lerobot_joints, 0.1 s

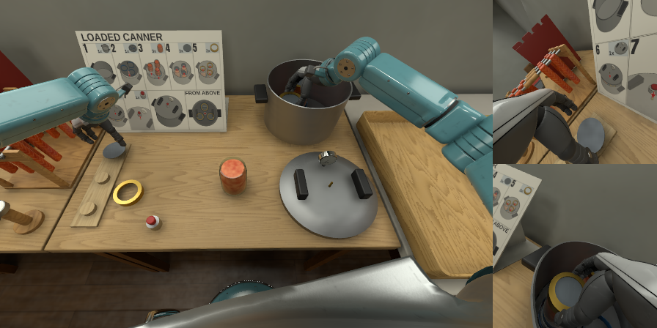R joints 64 48 -52 87 57 -58 45, 631 -267 918, 5 33 -94, 99 -12 1, 68, tips 15 5 124, 24 89 126, 6 88 126. L joints 91 30 -99 69 53 -88 112, 626 310 869, 0 0 -100, -38 -92 0, 83, tips 15 2 125, 24 -95 125, 6 -96 125. Torso joints 278. Base. Camera 150 -15 1321, 55 -12 -82, -21 -98 0
{"right_j1.pos": 63.7, "right_j2.pos": 47.9, "right_j3.pos": -52.2, "right_j4.pos": 87.4, "right_j5.pos": 56.5, "right_j6.pos": -58.1, "right_j7.pos": 45.5, "right_grip.pos": 71, "right_thumb_x.pos": 14.9, "right_thumb_y.pos": 4.8, "right_thumb_z.pos": 124.4, "right_index_x.pos": 23.8, "right_index_y.pos": 88.7, "right_index_z.pos": 125.6, "right_middle_x.pos": 6.3, "right_middle_y.pos": 87.5, "right_middle_z.pos": 125.5, "left_j1.pos": 90.7, "left_j2.pos": 30.4, "left_j3.pos": -98.8, "left_j4.pos": 68.9, "left_j5.pos": 53.0, "left_j6.pos": -88.1, "left_j7.pos": 112.0, "left_grip.pos": 87, "left_thumb_x.pos": 15.5, "left_thumb_y.pos": 2.5, "left_thumb_z.pos": 124.6, "left_index_x.pos": 24.1, "left_index_y.pos": -95.5, "left_index_z.pos": 125.4, "left_middle_x.pos": 6.1, "left_middle_y.pos": -96.0, "left_middle_z.pos": 125.4, "t1.pos": 278.1, "forward.pos": 0.0, "left.pos": 0.0, "turn_left.pos": 0.0}

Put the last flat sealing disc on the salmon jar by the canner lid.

{"right_j1.pos": 63.8, "right_j2.pos": 47.9, "right_j3.pos": -52.1, "right_j4.pos": 87.4, "right_j5.pos": 56.6, "right_j6.pos": -58.1, "right_j7.pos": 45.5, "right_grip.pos": 56, "right_thumb_x.pos": 15.9, "right_thumb_y.pos": 27.2, "right_thumb_z.pos": 123.0, "right_index_x.pos": 22.8, "right_index_y.pos": 77.6, "right_index_z.pos": 125.4, "right_middle_x.pos": 6.3, "right_middle_y.pos": 75.9, "right_middle_z.pos": 123.4, "left_j1.pos": 90.1, "left_j2.pos": 30.2, "left_j3.pos": -98.8, "left_j4.pos": 68.4, "left_j5.pos": 52.7, "left_j6.pos": -87.6, "left_j7.pos": 112.1, "left_grip.pos": 87, "left_thumb_x.pos": 15.5, "left_thumb_y.pos": 2.4, "left_thumb_z.pos": 124.6, "left_index_x.pos": 24.1, "left_index_y.pos": -95.7, "left_index_z.pos": 125.4, "left_middle_x.pos": 6.0, "left_middle_y.pos": -96.2, "left_middle_z.pos": 125.4, "t1.pos": 278.1, "forward.pos": -0.1, "left.pos": 0.1, "turn_left.pos": 0.0}
